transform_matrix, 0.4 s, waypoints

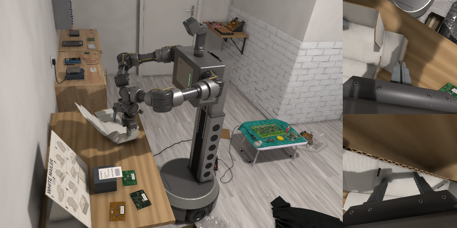R 530 -107 17, 25 24 -94, -70 72 0, 70. L 534 137 87, 2 -8 -100, -15 99 -9, 2. Base. Camera 927 1504 1139, -37 -76 -53, -92 39 8
right matrix: -0.672 -0.696 0.254 0.530 -0.651 0.719 0.244 -0.107 -0.352 -0.001 -0.936 0.017; gripper: 0.070
left matrix: -0.989 -0.147 0.016 0.534 -0.148 0.985 -0.084 0.137 -0.004 -0.085 -0.996 0.087; gripper: 0.002
base: 0.000 0.000 0.000

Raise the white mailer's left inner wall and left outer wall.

right matrix: -0.671 -0.701 0.243 0.529 -0.659 0.713 0.239 -0.107 -0.341 0.000 -0.940 0.004
left matrix: -0.989 -0.147 0.011 0.541 -0.148 0.987 -0.066 0.098 -0.001 -0.067 -0.998 0.117; gripper: 0.003
